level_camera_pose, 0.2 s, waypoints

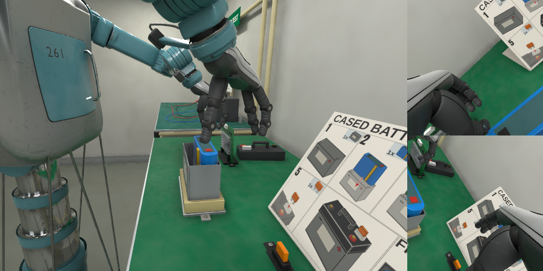R 54 92 357, 0 100 0, 83 0 55, 96, tips 15 -12 123, 21 106 124, 4 106 125. L 29 149 653, 0 100 0, -98 0 -18, 25, tips 16 -28 123, 21 -68 125, 4 -69 125. Base. Camera 345, 1 27 96, 100 -2 0
R514523339500600500583500555096t500500500i500500500m500500500 L507537413500600500402500482025t500500500i500500500m500500500 B500500500

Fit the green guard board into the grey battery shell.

L511536426500600500402500482026t499504501i500499500m500500501
